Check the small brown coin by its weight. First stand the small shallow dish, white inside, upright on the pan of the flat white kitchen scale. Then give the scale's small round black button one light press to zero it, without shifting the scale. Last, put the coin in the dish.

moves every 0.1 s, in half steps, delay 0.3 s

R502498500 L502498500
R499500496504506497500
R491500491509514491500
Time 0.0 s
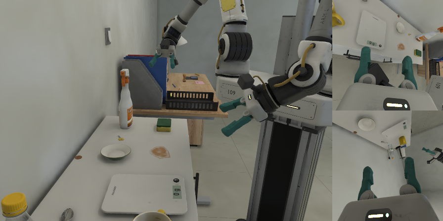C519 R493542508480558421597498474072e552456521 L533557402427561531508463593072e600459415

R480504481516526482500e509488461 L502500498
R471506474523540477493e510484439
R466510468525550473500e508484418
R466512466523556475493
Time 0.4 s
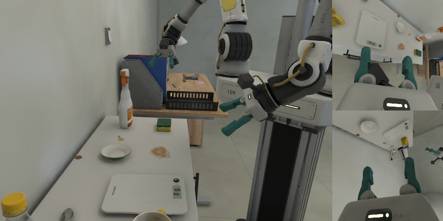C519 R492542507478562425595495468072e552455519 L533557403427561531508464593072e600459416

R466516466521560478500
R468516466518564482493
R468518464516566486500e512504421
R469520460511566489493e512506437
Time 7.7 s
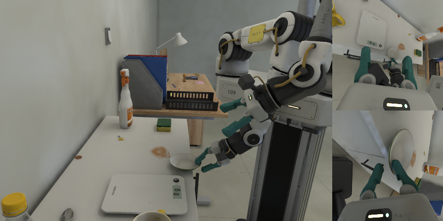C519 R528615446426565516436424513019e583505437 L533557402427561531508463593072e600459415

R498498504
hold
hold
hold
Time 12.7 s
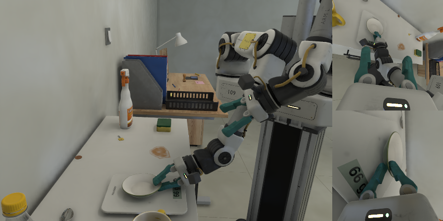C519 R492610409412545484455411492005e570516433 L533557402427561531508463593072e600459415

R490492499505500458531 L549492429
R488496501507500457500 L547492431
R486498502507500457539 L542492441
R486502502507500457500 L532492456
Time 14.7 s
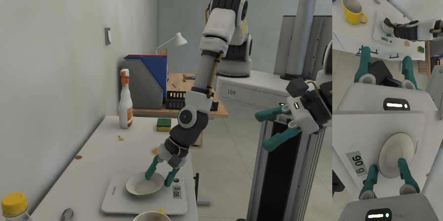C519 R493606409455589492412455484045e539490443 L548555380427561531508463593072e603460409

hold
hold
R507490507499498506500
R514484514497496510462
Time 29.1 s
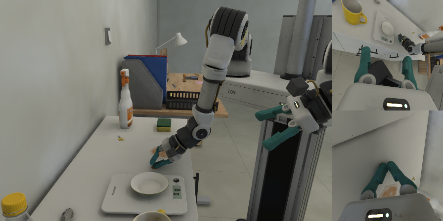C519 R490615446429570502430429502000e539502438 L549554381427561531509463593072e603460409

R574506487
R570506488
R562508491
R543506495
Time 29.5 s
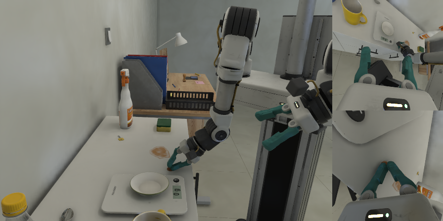C519 R506615443429570502430429502000e548501436 L549554381427561531509463593072e603460409

R531504496
hold
R510504499
hold
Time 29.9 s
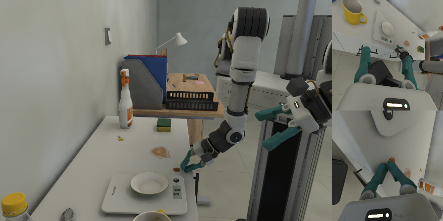C519 R515616442429570503430428502000e553501435 L548554381427561531509463593072e603460409

hold
R506494501
R504486500
R490480501
R477480505
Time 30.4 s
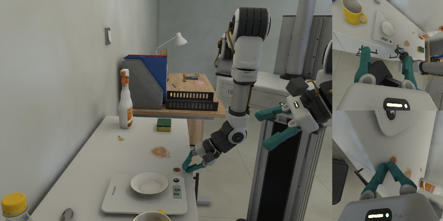C519 R516616441429570503430429502000e553501435 L548555381427561531508463593072e603460409

R459488509
R448496510
R455504509
R471510507
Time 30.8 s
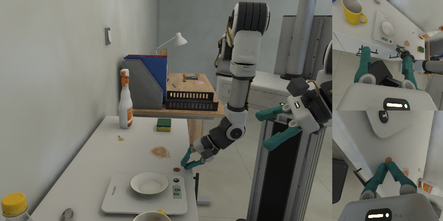C519 R513612441429571502429429502000e552498436 L549554380427561531509463593072e604460409

R487514504
R496514501
R500514502
R504512502
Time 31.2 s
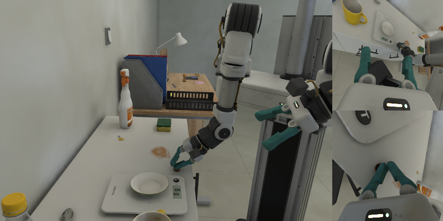C519 R505614443429571503429429502000e548499437 L548554380427561531508463593072e604460409

R510510501
R520510500
R532508500
R540510499
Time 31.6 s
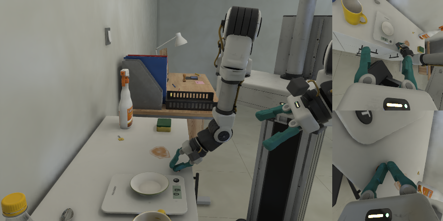C519 R505615442429570502430429502000e547501436 L549554381427561531509463593072e604460409

R543510497
R543510497
R536510498
R524510499
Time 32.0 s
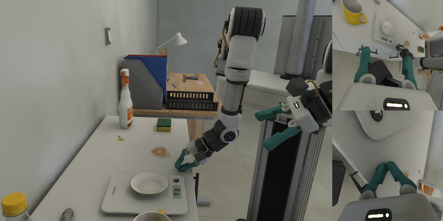C519 R511615442428570502430428502000e551501436 L549555381427561531509463593072e603460409

R514510500
hold
hold
hold
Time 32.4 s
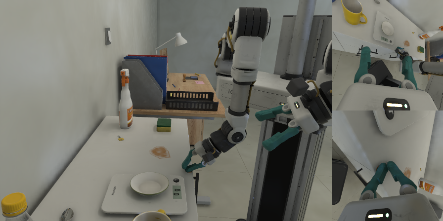C519 R515615442428570503430428502000e553501435 L549555380427561531508463593072e603460409

R508508501
R512508501
R514508502
R514508502
R510502501
R508496501500498500500
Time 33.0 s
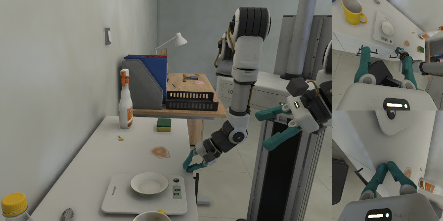C519 R516615442428570503430428502000e553501435 L548555380427561531508463593072e603460409

R514486502499498508500
R524480503500500518518
R536482504501500528500
R540492505502500534524
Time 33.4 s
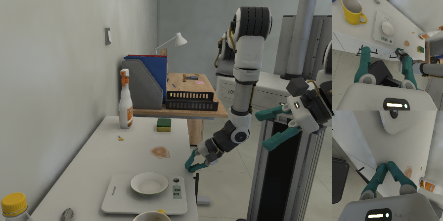C519 R518615442429570502430429502000e554501435 L549555380427561531508463593072e604460409

R526508503501500538500
R506522503502500536500
R488522503501500524500
R481512504
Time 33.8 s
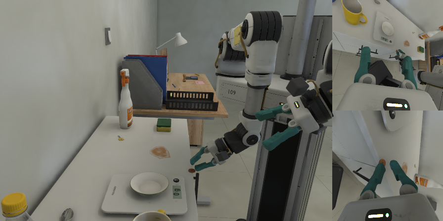C519 R524612442418557502443418501022e562504434 L549554380427561531508463593072e604460409

R485504504
hold
hold
hold
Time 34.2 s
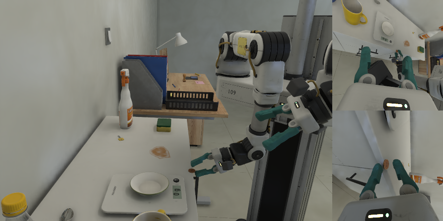C519 R523616442409542503458409501024e567516432 L548554380427561531508463593072e604460409

R500498502500500500476
hold
hold
R502500502
hold
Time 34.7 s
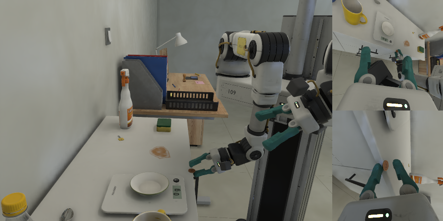C519 R522616442409542502458409501024e566516432 L549554380427561531508463593072e604460409

hold
R500498502
R496486501
R490470499
R477450493499494494500
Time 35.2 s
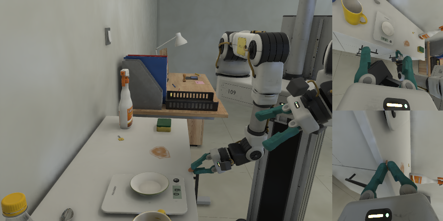C519 R522616442409542502458409501001e566516432 L549554380427561531508463593072e604460409

R464434483501486488500
R453430472502480480500
R446436461503478476500
R439450452503476474500
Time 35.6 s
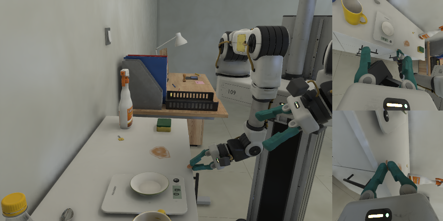C519 R520611441410544501456410500001e565510433 L549555380427561531509463593072e603460409

R434460444503474474500
R433472437503474474500
R436484434503474474500
R436498430503476476500
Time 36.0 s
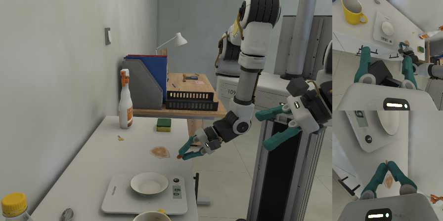C519 R508598432420559488442419489001e555488440 L549555380427561531509463593072e603460409

R440510428502480480500
R451524438501488488500
R466534449499494494500
R484534470
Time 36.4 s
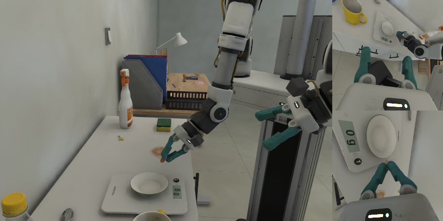C519 R497596420432570479433429478001e548483444 L548554380427561531508463593072e604460409

R496526485
R502514496
hold
R502500500500500500500
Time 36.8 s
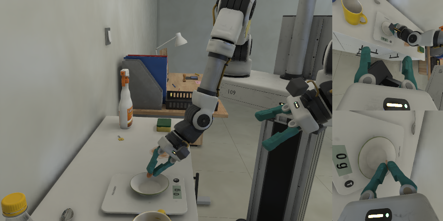C519 R489601410437574476431433474001e544490441 L548555380427561531508463593072e604460409

hold
hold
R500510502500500498500
R500518502502500496500
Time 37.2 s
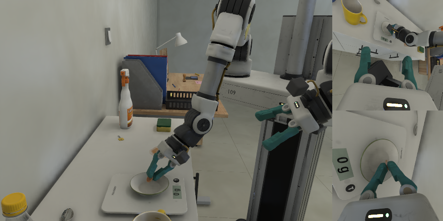C519 R489603409437574476431433474001e544492441 L549554381427561531508463593072e604460409

R500524502502500496500
R500520502502498496510
R502512502500498496509
R502504502500500498500
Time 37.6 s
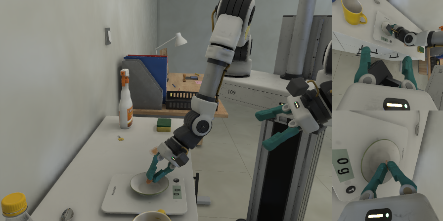C519 R489605409438575476430434473001e543493440 L549555380427561531508463593072e604460409

hold
hold
hold
hold
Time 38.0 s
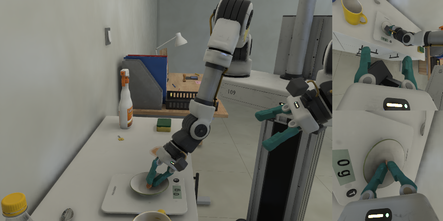C519 R489608409440577477429436472004e542495440 L548555380427561531508463593072e604460409

hold
R507496505
R513492508
R517486508
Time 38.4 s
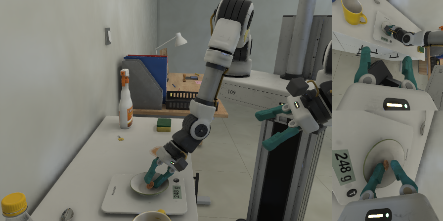C519 R489608409440577477429436472015e543495439 L548555380427561531508463593072e604460409

R519478508500500500505
R524458515
R533440526500500500540
R545428544500500500540
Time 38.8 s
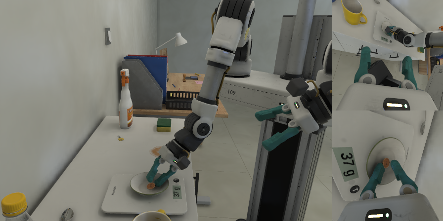C519 R491606410440577477429436472015e544493440 L548555380427561531509463593072e604460409

R551428559500500500540
R551438565500500500540
R545454562500500500519
R532472548
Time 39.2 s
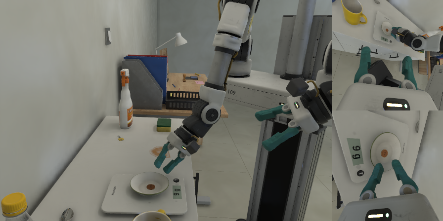C519 R497597414440577477429436472029e548483444 L548555380427561531509463593072e604460409

R520484533
R510492517
hold
hold
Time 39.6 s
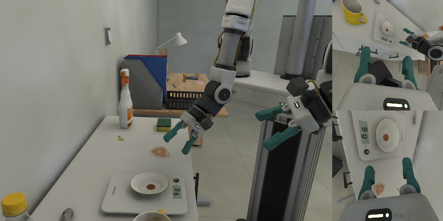C519 R507586426440577476429436472072e553471454 L549554381427561531509463593072e603460409

hold
hold
hold
hold
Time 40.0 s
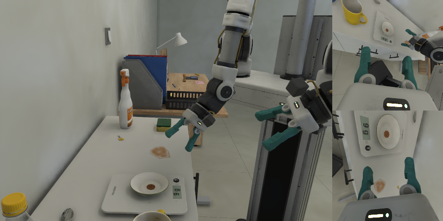C519 R507586428440577477428436472072e553470454 L548555380427561531509463593072e603460409

hold
hold
hold
hold
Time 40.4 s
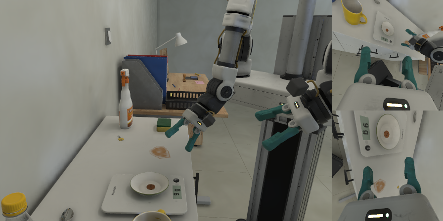C519 R507586428440577477428436472072e553470454 L548554380427561531508463593072e604460409

hold
hold
hold
hold
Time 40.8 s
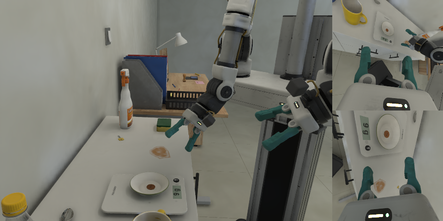C519 R507586428440577477428436472072e553470454 L548555380427561531508463593072e604460409

done
